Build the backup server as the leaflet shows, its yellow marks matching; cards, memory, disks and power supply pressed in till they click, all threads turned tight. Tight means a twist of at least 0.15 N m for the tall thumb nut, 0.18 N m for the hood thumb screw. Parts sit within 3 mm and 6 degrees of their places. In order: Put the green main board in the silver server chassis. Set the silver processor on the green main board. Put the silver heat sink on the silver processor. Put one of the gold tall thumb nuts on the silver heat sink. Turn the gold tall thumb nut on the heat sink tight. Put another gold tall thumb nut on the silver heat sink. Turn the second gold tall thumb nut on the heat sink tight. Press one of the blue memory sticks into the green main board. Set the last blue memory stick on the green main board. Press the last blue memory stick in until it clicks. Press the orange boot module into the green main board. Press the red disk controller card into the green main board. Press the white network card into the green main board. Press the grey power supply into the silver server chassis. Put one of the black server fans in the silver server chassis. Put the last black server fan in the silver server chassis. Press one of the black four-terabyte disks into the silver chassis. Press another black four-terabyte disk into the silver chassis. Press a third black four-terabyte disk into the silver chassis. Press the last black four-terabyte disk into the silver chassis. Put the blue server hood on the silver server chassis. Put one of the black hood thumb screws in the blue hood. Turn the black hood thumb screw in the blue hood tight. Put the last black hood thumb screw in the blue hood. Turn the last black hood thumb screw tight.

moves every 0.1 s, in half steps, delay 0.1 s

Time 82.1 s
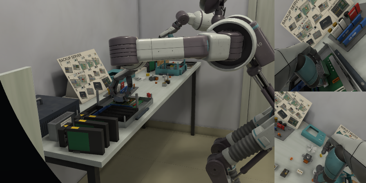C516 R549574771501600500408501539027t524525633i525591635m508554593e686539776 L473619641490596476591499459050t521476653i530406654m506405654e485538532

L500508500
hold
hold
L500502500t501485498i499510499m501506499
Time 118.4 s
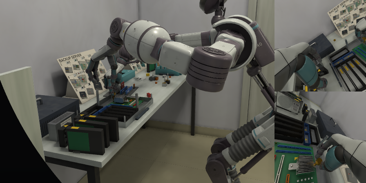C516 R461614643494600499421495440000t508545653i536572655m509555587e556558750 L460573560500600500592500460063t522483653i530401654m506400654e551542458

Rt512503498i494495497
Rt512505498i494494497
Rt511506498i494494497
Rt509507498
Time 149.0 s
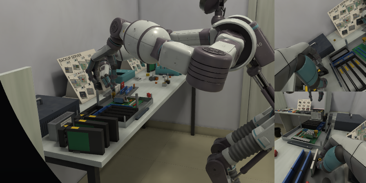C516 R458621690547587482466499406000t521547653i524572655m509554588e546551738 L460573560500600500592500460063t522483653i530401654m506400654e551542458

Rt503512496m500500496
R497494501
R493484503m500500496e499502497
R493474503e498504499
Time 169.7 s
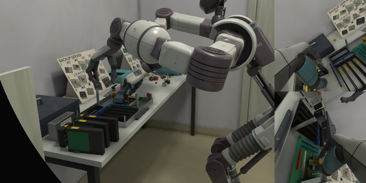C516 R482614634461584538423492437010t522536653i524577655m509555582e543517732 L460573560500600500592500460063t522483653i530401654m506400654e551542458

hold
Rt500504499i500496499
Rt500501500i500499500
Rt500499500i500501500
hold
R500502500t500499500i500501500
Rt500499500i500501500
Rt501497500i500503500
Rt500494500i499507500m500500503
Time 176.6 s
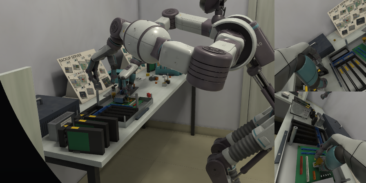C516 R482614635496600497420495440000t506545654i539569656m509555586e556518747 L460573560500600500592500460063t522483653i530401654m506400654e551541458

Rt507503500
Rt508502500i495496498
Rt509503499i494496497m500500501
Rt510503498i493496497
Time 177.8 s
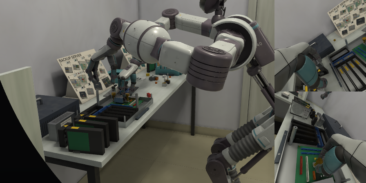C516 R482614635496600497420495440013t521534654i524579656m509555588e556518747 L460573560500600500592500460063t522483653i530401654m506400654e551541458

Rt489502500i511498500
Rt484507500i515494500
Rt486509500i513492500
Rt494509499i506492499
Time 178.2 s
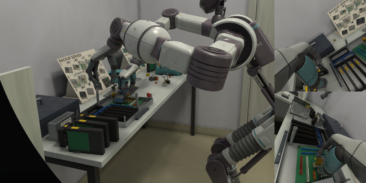C516 R482614635496600497420495440010t508536654i537577656m509555588e556518747 L460573560500600500592500460063t522483653i530401654m506400654e551541458

Rt502510499i498491498
Rt507510500i494490498
Rt508506500
Rt507504500i496495499
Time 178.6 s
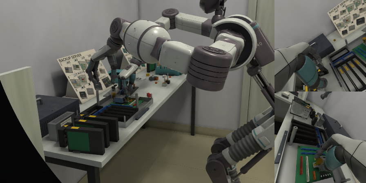C516 R482614635496600497420495440000t506544654i538569656m509555588e556518747 L460573560500600500592500460063t522483653i530401654m506400654e551541458

Rt508503499i496495498
Rt509503499i495496497
Rt510503499i493496497
Rt511503499i492496498
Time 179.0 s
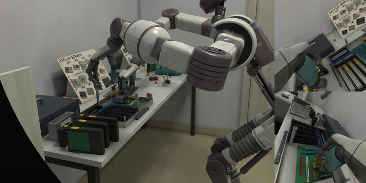C516 R482614635496600497420495440001t509542653i535572656m509555588e556518747 L460574560500600500592500460063t522483653i530401654m506400654e551541458

Rt512504499i493495498
Rt511505498i494494498
Rt510507498i496493498
Rt505499500i496500500
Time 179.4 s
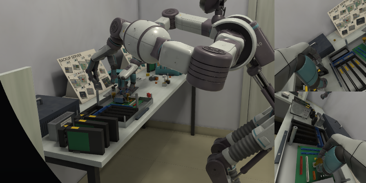C516 R482614635496600497420495440008t518537653i526577656m509555588e556518747 L460574560500600500592500460063t522483653i530401654m506400654e551541458

Rt503497500i498503500
Rt501495500i499504500
Rt498496499i503503499
Rt491500500i509500500
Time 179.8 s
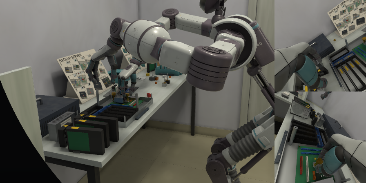C516 R482614635496600497420495440014t521533653i523580656m509555588e556518747 L460573560500600500592500460063t522483653i530401654m506400654e551541458

Rt485505500i514495500
Rt484509500i514492500
Rt491509500i509491499
Rt499509500i501492499
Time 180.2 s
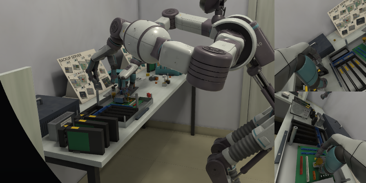C516 R482614635496600497420495440007t504538654i539575656m509555588e556518747 L460573560500600500592500460063t522483653i530401654m506400654e551541458

Rt506509499i496491498
Rt508509499i494491498
Rt508504500i496494499
Ri496495498
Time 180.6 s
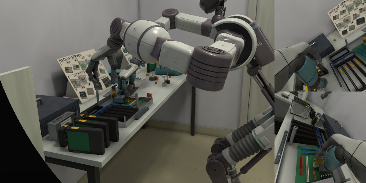C516 R482614635496600497420495440000t506545653i538569656m509555588e556518747 L460573560500600500592500460063t522483653i530401654m506400654e551541458

Rt508503500i495496498
Rt510503499i494496498
Rt511503499i493496498
Rt512503498i493495497
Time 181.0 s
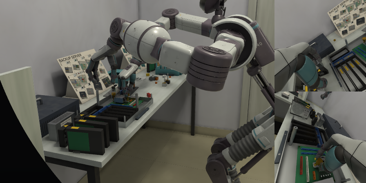C516 R482614635496600497420495440003t510541654i534573656m509555588e556518747 L460573560500600500592500460063t522483653i530401654m506400654e551541458

Rt512505498i493494497
Rt511506498i495493497
Ri497492498
Rt503498500i498501500
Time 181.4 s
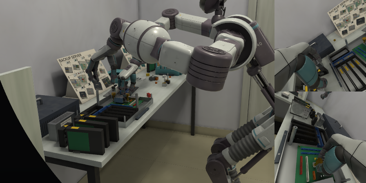C516 R482614635496600497420495440009t519537653i525577656m509555588e556518747 L460574560500600500592500460063t522483653i530401654m506400654e551541458

Rt501495500i499504500
Rt500495500i501504500
Rt494498500i506502500
Rt487503500i512497500
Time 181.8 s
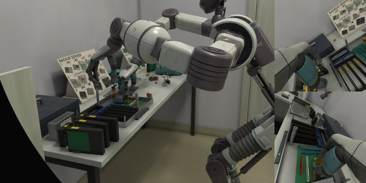C516 R482614635496600497420495440015t520532653i524581656m509555588e556518747 L460573560500600500592500460063t522483653i530401654m506400654e551541458

Rt484508500i515493500
Rt488510500i511491500
Rt496509499i504492499
Rt504509499i498491498
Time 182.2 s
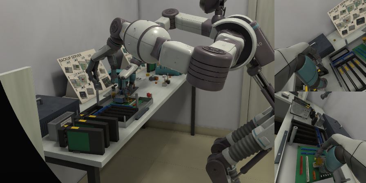C516 R482614635496600497420495440004t504540654i540573656m509555588e556518747 L460573560500600500592500460063t522483653i530401654m506400654e551541458

Rt508509499i495491498
Rt508504501
Rt507503500i495495498
Rt508503500i495496498
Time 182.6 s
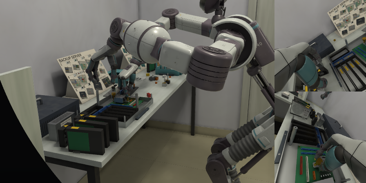C516 R482614635496600497420495440000t507544654i538569656m509555588e556518747 L460573560500600500592500460063t522483653i530401654m506400654e551541458

R500502500t509503499i494496498
Rt510503499i494496498
Rt511503499i493495498
Rt512504498i493495497
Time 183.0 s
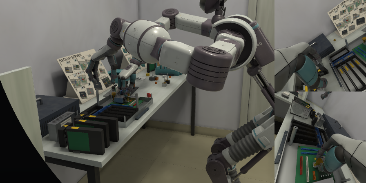C516 R482614635496600497420495440004t511540653i533574656m509555588e556518747 L460573560500600500592500460063t522483653i530401654m506400654e551541458

Rt512506498i494494497
Ri496493498
Rt505499500i497500500
Rt503496500i499503500
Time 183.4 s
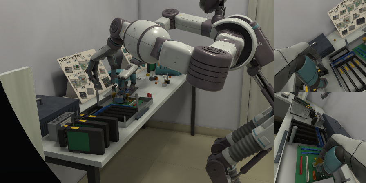C516 R482614635496600497420495440009t520537653i524577656m509555588e556518747 L460574560500600500592500460063t522483653i530401654m506400654e551541458

Rt501495500i500504500
Rt497497500i504503500
Rt490501500i510499500
Rt484506500i514494500
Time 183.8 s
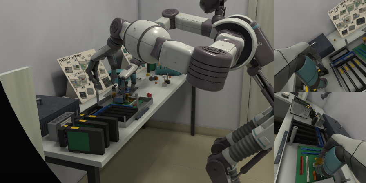C516 R482614635496600497420495440015t519533653i526581656m509555588e556518747 L460573560500600500592500460063t522483653i530401654m506400654e551541458

Rt485509500i514491500
Rt492509500i507492500
Rt501509500i500491499
Rt507509499i495491498
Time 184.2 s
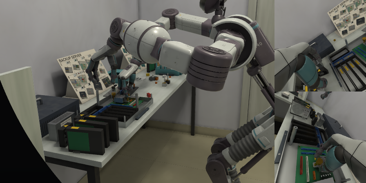C516 R482614635496600497420495440002t503541654i541572656m509555588e556518747 L460573560500600500592500460063t522483653i530401654m506400654e551541458

Rt507508499i494491497
Rt507504500i495495498
Rt508503500
Rt509503499i495496498
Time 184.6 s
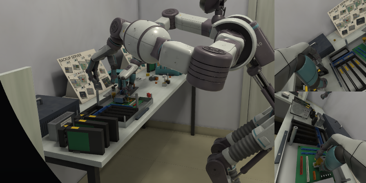C516 R482614634496600497420495440000t506544653i537570656m509555588e555518747 L460573560500600500592500460063t522483653i530401654m506400654e551541458

Rt510503499i494496498
Rt511503499i493496498
Rt511504498i493495497
Rt511505498i494494497
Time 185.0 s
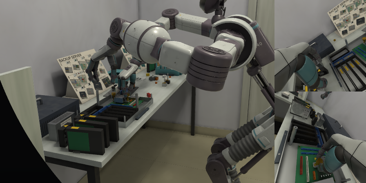C516 R482614635496600497420495440006t513539654i531575656m509555588e555518747 L460573560500600500592500460063t522483653i530401654m506400654e551541458

Rt510507498i495493498
hold
Rt503497500i498502500
Rt501495500i499504500
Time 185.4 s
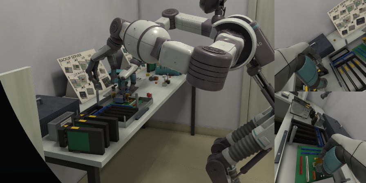C516 R482614635496600497420495440009t520537654i524577656m509555588e556518747 L460573560500600500592500460063t522483653i530401654m506400654e551541458

Rt499495500i502504500
Rt493499500i507501500
Rt486504500i513497500
Rt484509500i515492500
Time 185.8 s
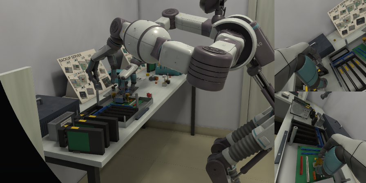C516 R482614635496600497420495440015t516532654i528580656m509555588e556518747 L460573560500600500592500460063t522483653i530401654m506400654e551541458

Rt489509500i510491500
Rt498509500i503491499
Rt505509499i496491498
Rt508509499i494491497
